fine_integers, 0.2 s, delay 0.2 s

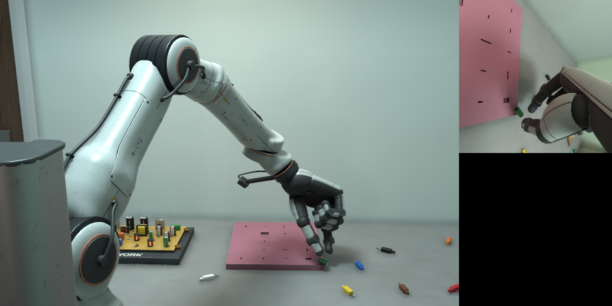R 610 -394 66, -43 -30 -85, 75 -64 -15, 0, tips 29 51 177, 30 88 178, 8 57 91, -14 53 83, -30 54 77. Base. Camera -658 -344 593, 96 14 -23, 13 -99 -3
61032,-39383,6581,26472,12878,-8200,0,2943,5133,17694,3012,8780,17826,757,5706,9084,-1404,5339,8339,-3037,5381,7681,0,0,0

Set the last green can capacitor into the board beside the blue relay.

60538,-39925,6700,29010,13544,-4493,35,2924,5103,17702,3012,8702,17824,761,5711,9119,-1438,5371,8345,-2953,5394,7702,-5,-4,-4
